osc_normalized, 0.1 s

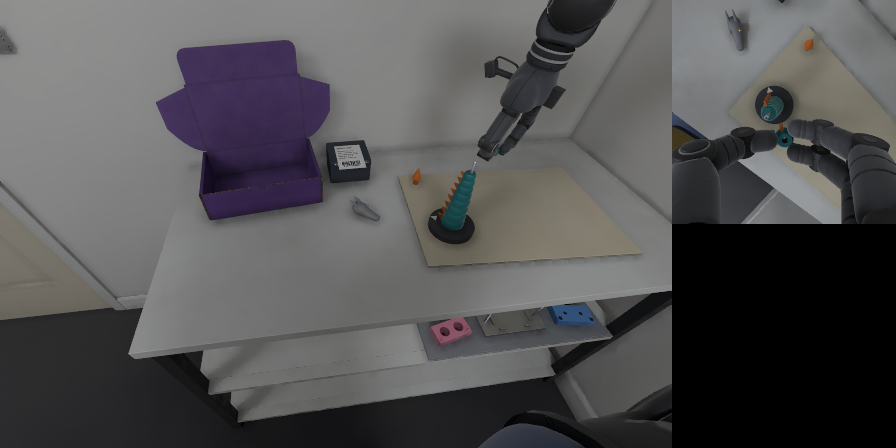R 600 -448 234, 11 5 -99, 54 -84 1, 10, tips 0 -18 159, 15 13 161, -15 14 161. Base. Camera 132 -23 595, 67 -14 -73, -21 -98 0

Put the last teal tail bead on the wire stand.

[-0.001, 0.002, 0.000, 0.000, 0.000, 0.000, 1.00, 0.000, -0.006, 0.004, 0.000, 0.000, 0.000, 0.000, 0.000, 0.000, 0.000, 0.000, 0.000]
